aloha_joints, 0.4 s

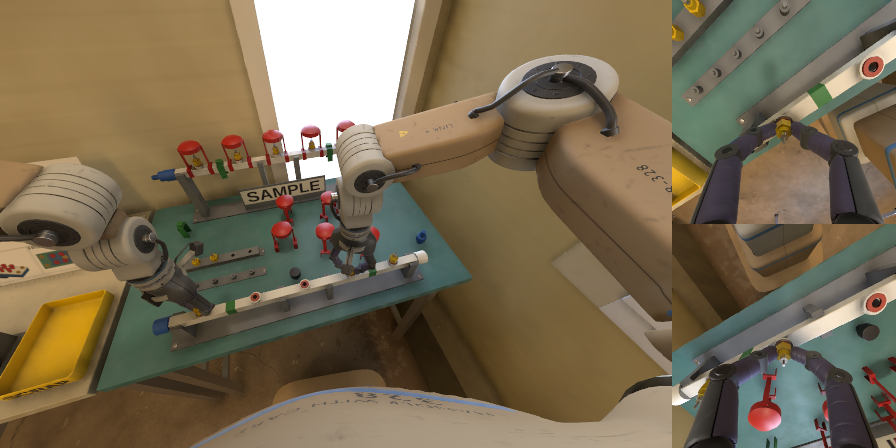R joints 101 4 -110 95 -70 9 114, 365 -87 107, 0 0 -100, 40 92 0, 12, tips 0 -15 145, 0 14 146. L joints 112 33 -126 124 -60 1 -121, 318 254 106, 0 0 -100, -45 -89 0, 12, tips 0 15 145, 0 -14 146. Torso joints 540. Base. Camera 97 -10 586, 65 -10 -75, -15 -99 0
[1.958, 0.584, -2.206, 2.171, -1.056, 0.024, -2.110, 0.10, 0.000, 0.015, 0.145, 0.000, -0.014, 0.146, 1.768, 0.072, -1.921, 1.656, -1.220, 0.150, 1.987, 0.10, 0.000, -0.015, 0.145, 0.000, 0.014, 0.146, 0.540, 0.000, 0.000, 0.000]

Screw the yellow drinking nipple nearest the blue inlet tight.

[1.981, 0.573, -2.245, 2.174, -1.020, 0.029, -2.874, 0.00, 0.000, -0.005, 0.136, 0.000, 0.014, 0.130, 1.735, 0.083, -1.873, 1.645, -1.272, 0.126, 2.726, 0.00, 0.000, 0.004, 0.136, 0.000, -0.016, 0.131, 0.540, 0.000, 0.000, 0.000]
